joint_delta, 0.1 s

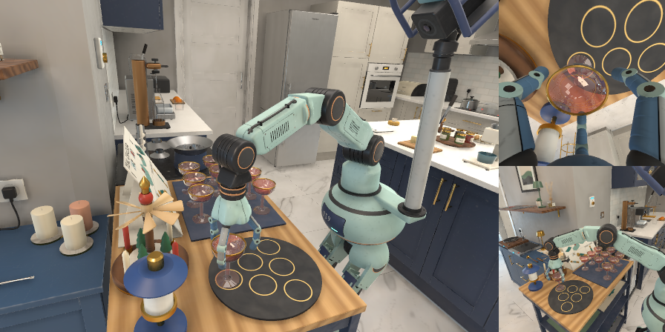R joints -23 47 54 -3 72 -90, 592 256 116, 0 1 -100, -40 92 1, 104, tips 0 -63 147, 51 28 147, -51 29 147. Torso joints 280. Base. Camera 792 816 585, -36 -85 -38, -93 37 6

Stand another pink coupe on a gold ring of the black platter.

R500500500500500500499t500504500i501502500m499501500
